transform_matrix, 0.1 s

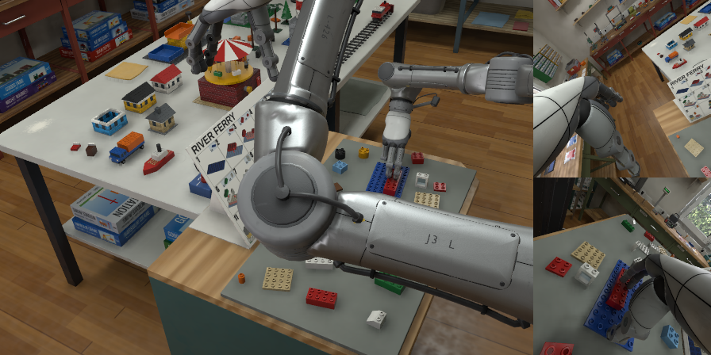R 531 -579 53, 1 5 -100, -5 100 5, 80, tips 11 4 134, 25 103 134, 6 99 135, -11 44 72. L 671 -2 600, 0 0 -100, -100 0 0, 104, tips 9 10 133, 25 -112 135, 6 -113 135, -11 -113 131. Base. Camera 293 661 957, 37 -71 -60, -90 -42 -6
right matrix: -0.999 -0.049 0.011 0.531 -0.048 0.997 0.052 -0.579 -0.013 0.051 -0.999 0.053; gripper: 0.080; thumb: 0.011 0.004 0.134; index: 0.025 0.103 0.134; middle: 0.006 0.099 0.135; ring: -0.011 0.044 0.072
left matrix: 0.000 -1.000 0.000 0.671 -1.000 0.000 0.000 -0.002 0.000 0.000 -1.000 0.600; gripper: 0.104; thumb: 0.009 0.010 0.133; index: 0.025 -0.112 0.135; middle: 0.006 -0.113 0.135; ring: -0.011 -0.113 0.131
base: 0.000 0.000 0.000

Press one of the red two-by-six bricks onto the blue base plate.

right matrix: -0.999 -0.049 0.001 0.526 -0.049 0.999 -0.004 -0.584 -0.001 -0.004 -1.000 0.025; gripper: 0.065; index: 0.025 0.094 0.136; middle: 0.007 0.098 0.135
left matrix: 0.000 -1.000 -0.002 0.675 -1.000 0.000 0.002 -0.003 -0.002 0.002 -1.000 0.599
